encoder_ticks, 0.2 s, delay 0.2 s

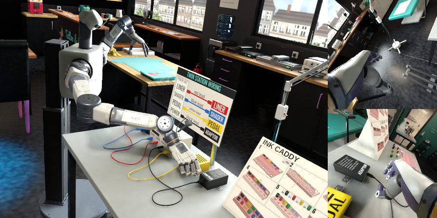R joints 68 66 -69 64 48 -51 68, 663 -635 64, 28 3 -96, 58 -81 14, 22, tips 17 21 107, 16 72 108, 6 44 74, -10 40 65, -22 38 59. L joints 96 98 -40 135 107 -101 41, 300 360 322, 0 0 -100, -100 0 0, 96, tips 15 12 123, 21 -106 124, 4 -106 125, -13 -107 122, -28 -104 102. Torso joints 682. Base. Camera 536 -1699 726, -1 94 -35, 99 5 11
2827,2793,1263,2772,2596,1464,2818,22,17,21,107,16,72,108,6,44,74,-10,40,65,-22,38,59,3144,3161,1593,3583,3264,901,2509,96,15,12,123,21,-106,124,4,-106,125,-13,-107,122,-28,-104,102,682,0,0,2048

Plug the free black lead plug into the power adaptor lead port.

2763,2975,1283,2938,2832,1559,2571,22,17,21,106,16,73,108,6,44,74,-10,40,66,-22,39,60,3144,3161,1593,3583,3264,901,2509,96,15,12,123,21,-106,124,4,-106,125,-13,-107,122,-28,-104,102,682,0,0,2048
